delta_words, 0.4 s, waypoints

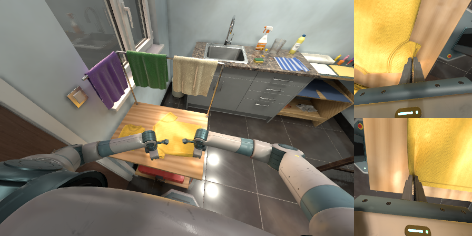R 129 805 301, 0 100 0, 24 0 97, 5. L -144 804 291, 0 100 0, 31 0 -95, 5. Base. Head 14 52. Camera 1619, 0 79 61, 100 0 0

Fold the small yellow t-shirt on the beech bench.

R right 1 down 2 away 4 open 2 L left 2 down 2 away 5 tipaway 0 open 1 B500500500 E501500
